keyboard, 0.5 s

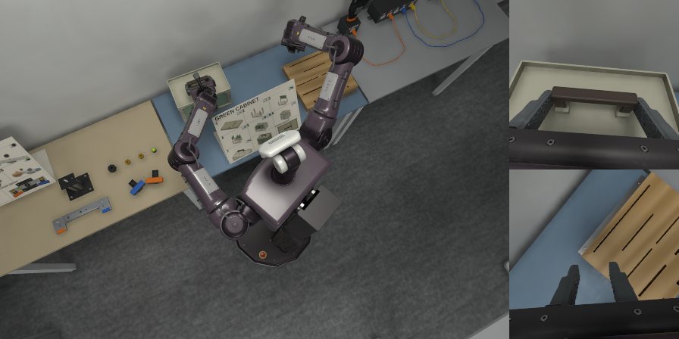R 210 1369 994, 11 94 32, 95 0 -32, 38. L -244 1404 825, -32 60 74, 92 0 40, 105. Base. Camera 2406, 2 96 27, 100 -2 0

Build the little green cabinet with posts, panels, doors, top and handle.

L> f3 x15
